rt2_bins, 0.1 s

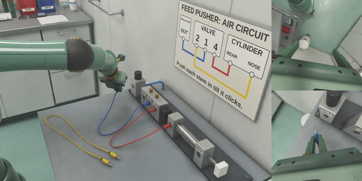R 615 -142 82, 43 27 -86, 52 -85 -1, 12. L 351 358 365, 0 0 -100, 0 100 0, 110. Base. Camera 62 -979 680, 53 67 -52, 79 -62 0

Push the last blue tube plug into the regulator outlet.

0 127 129 129 129 127 122 254 128 128 128 128 128 128 0 128 128 128
